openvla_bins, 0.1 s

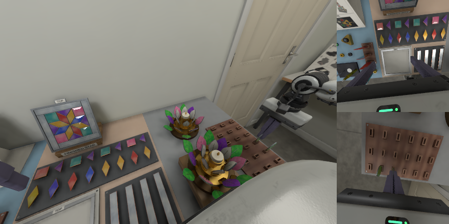R 427 107 513, -1 75 66, -41 -60 69, 2. L -366 165 206, 0 75 66, 90 -29 34, 128. Base. Camera 479, 0 -75 -66

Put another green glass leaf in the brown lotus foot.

127 123 125 128 129 128 0 128 128 128 128 128 128 255 128 128 128
